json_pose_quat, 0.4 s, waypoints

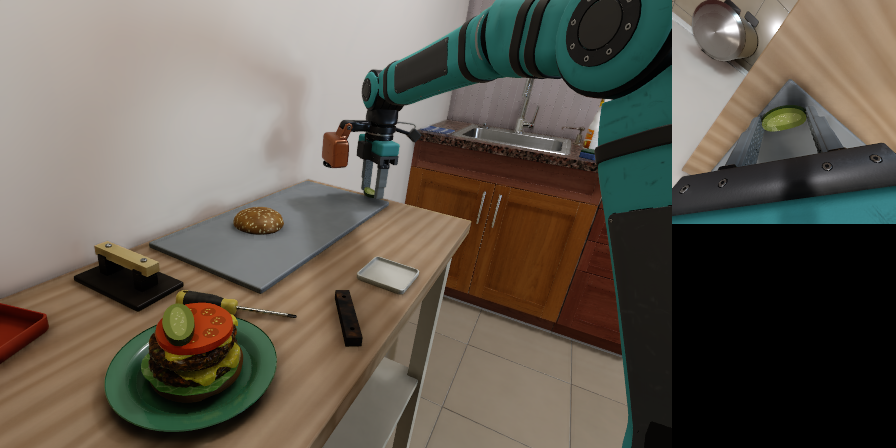R 562 -644 39, 0 0 -100, -69 72 0, 54. Camera 361 264 331, 27 -88 -39, -94 -33 9
{"arm": {"position": [0.562, -0.644, 0.039], "rotation": [0.001, 0.371, -0.928, 0.000], "gripper": 0.054}}

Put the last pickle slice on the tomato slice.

{"arm": {"position": [0.562, -0.644, 0.063], "rotation": [-0.002, 0.373, -0.928, 0.002], "gripper": 0.051}}
